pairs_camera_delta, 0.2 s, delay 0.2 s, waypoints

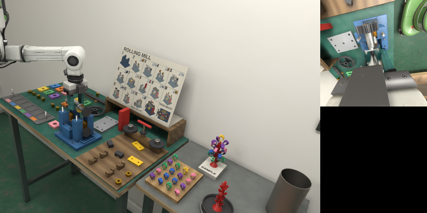R -385 -5 1151, -12 88 46, -61 30 -74, 42. Base. Camera 741, 12 -88 -46

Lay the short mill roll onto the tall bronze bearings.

position x=-5 y=+42 z=+22 rotation rx=-0.1 ry=+0.3 rz=-0.2 grip=-10 | base forward=+0 left=+0 turn_left=+0.0
